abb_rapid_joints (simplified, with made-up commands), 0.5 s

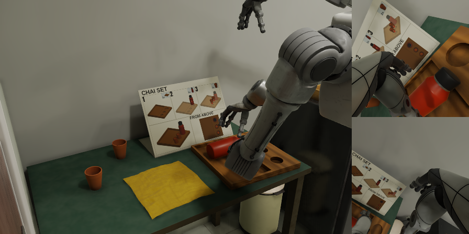R joints 97 39 -54 100 -111 103 -105, 566 13 548, 0 0 -100, 100 0 0, 104, tips 9 -10 133, 25 112 135, 7 113 135, -11 113 131. L joints 21 10 -49 106 -17 -99 42, 549 82 129, 1 31 -95, -100 3 0, 100, tips 9 7 134, 25 -109 136, 7 -109 135, -11 -109 132. Torso joints 827. Base. Camera -417 830 722, 82 -40 -40, -45 -89 -2
T_ROB_R: MoveAbsJ [97.1,38.8,-53.7,99.8,-111.0,103.2,-104.9], v10, fine, tool0;
T_ROB_R: g_MoveTo 103.7;
T_ROB_R: Set_thumb [8.8,-9.9,133.1];
T_ROB_R: Set_index [24.9,112.2,134.9];
T_ROB_R: Set_middle [6.5,112.7,135.3];
T_ROB_R: Set_ring [-11.4,113.1,131.4];
T_ROB_L: MoveAbsJ [20.7,10.0,-48.7,106.0,-17.4,-99.3,42.1], v10, fine, tool0;
T_ROB_L: g_MoveTo 99.7;
T_ROB_L: Set_thumb [9.2,6.9,133.6];
T_ROB_L: Set_index [25.2,-108.9,135.9];
T_ROB_L: Set_middle [6.6,-109.2,135.2];
T_ROB_L: Set_ring [-11.3,-109.3,131.8];
Set_torso [826.8];
Set_base [0.0,0.0,0.0];

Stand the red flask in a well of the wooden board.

T_ROB_L: MoveAbsJ [19.8,10.3,-48.7,104.2,-17.8,-97.1,43.2], v40, fine, tool0;
T_ROB_L: g_MoveTo 91.4;
T_ROB_L: Set_thumb [10.3,1.6,133.6];
T_ROB_L: Set_index [25.2,-105.3,135.8];
T_ROB_L: Set_middle [6.6,-104.2,135.2];
T_ROB_L: Set_ring [-11.3,-106.3,131.8];
